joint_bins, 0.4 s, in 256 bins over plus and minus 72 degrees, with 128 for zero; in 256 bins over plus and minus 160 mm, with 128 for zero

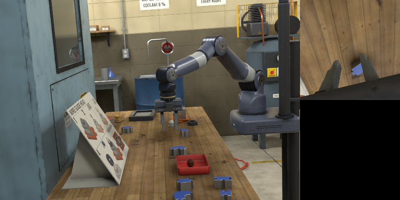R joints -44 62 39 0 79 -53, 516 438 98, 0 0 -100, -99 -12 0, 40. Torso joints 515. Base. Camera 551 1996 476, 3 -99 -16, -100 -1 -7

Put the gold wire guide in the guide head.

128 128 128 128 128 128 92 128 148 50 128
